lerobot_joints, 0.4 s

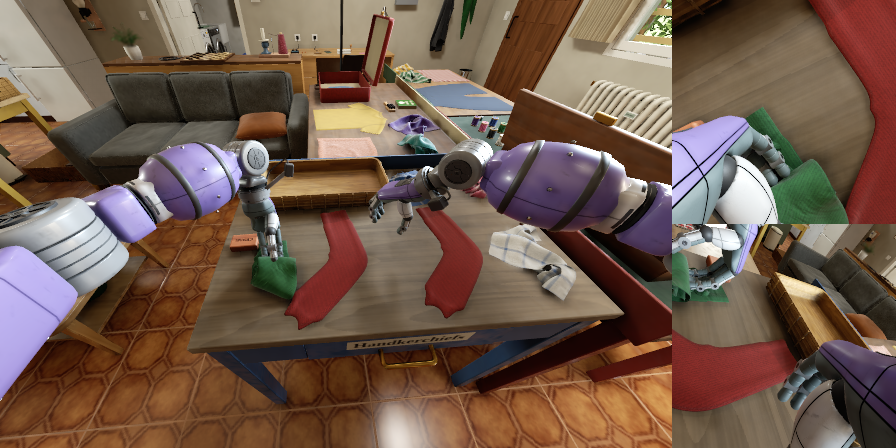R joints 104 55 -82 99 81 -50 -2, 562 -169 877, 0 0 -100, 70 71 0, 53, tips 15 13 124, 21 80 125, 4 81 125, -13 80 122. L joints 104 23 -81 61 92 -99 48, 503 104 850, -83 -15 -53, -52 -9 85, 52, tips 15 -13 124, 21 -80 125, 4 -79 125, -13 -78 122. Torso joints 386. Base. Head -5 45. Camera 181 -7 1268, 70 -6 -71, -9 -100 0
{"right_j1.pos": 103.6, "right_j2.pos": 54.6, "right_j3.pos": -81.9, "right_j4.pos": 98.6, "right_j5.pos": 81.2, "right_j6.pos": -49.6, "right_j7.pos": -2.0, "right_grip.pos": 55, "right_thumb_x.pos": 14.9, "right_thumb_y.pos": 12.8, "right_thumb_z.pos": 124.1, "right_index_x.pos": 21.2, "right_index_y.pos": 80.2, "right_index_z.pos": 125.5, "right_middle_x.pos": 3.7, "right_middle_y.pos": 80.7, "right_middle_z.pos": 124.9, "right_ring_x.pos": -12.5, "right_ring_y.pos": 80.5, "right_ring_z.pos": 121.7, "left_j1.pos": 104.1, "left_j2.pos": 23.1, "left_j3.pos": -81.1, "left_j4.pos": 60.6, "left_j5.pos": 91.7, "left_j6.pos": -99.5, "left_j7.pos": 47.8, "left_grip.pos": 54, "left_thumb_x.pos": 14.9, "left_thumb_y.pos": -13.0, "left_thumb_z.pos": 124.4, "left_index_x.pos": 20.9, "left_index_y.pos": -80.3, "left_index_z.pos": 125.2, "left_middle_x.pos": 3.7, "left_middle_y.pos": -79.2, "left_middle_z.pos": 124.8, "left_ring_x.pos": -12.7, "left_ring_y.pos": -77.8, "left_ring_z.pos": 121.9, "t1.pos": 386.3, "forward.pos": 0.0, "left.pos": 0.0, "turn_left.pos": 0.0, "pan.pos": -5.0, "tilt.pos": 45.0}

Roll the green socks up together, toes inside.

{"right_j1.pos": 103.6, "right_j2.pos": 54.6, "right_j3.pos": -81.9, "right_j4.pos": 98.6, "right_j5.pos": 81.2, "right_j6.pos": -49.6, "right_j7.pos": -2.0, "right_grip.pos": 55, "right_thumb_x.pos": 15.0, "right_thumb_y.pos": 12.8, "right_thumb_z.pos": 124.3, "right_index_x.pos": 21.4, "right_index_y.pos": 80.6, "right_index_z.pos": 125.7, "right_middle_x.pos": 3.8, "right_middle_y.pos": 81.1, "right_middle_z.pos": 124.7, "right_ring_x.pos": -12.5, "right_ring_y.pos": 80.5, "right_ring_z.pos": 121.6, "left_j1.pos": 105.6, "left_j2.pos": 23.7, "left_j3.pos": -80.6, "left_j4.pos": 61.7, "left_j5.pos": 90.3, "left_j6.pos": -98.9, "left_j7.pos": 48.1, "left_grip.pos": 55, "left_thumb_x.pos": 15.0, "left_thumb_y.pos": -12.8, "left_thumb_z.pos": 124.4, "left_index_x.pos": 20.7, "left_index_y.pos": -81.0, "left_index_z.pos": 125.2, "left_middle_x.pos": 4.2, "left_middle_y.pos": -81.7, "left_middle_z.pos": 125.8, "left_ring_x.pos": -12.6, "left_ring_y.pos": -80.6, "left_ring_z.pos": 121.6, "t1.pos": 386.2, "forward.pos": 0.0, "left.pos": 0.1, "turn_left.pos": 0.0, "pan.pos": -5.0, "tilt.pos": 45.2}
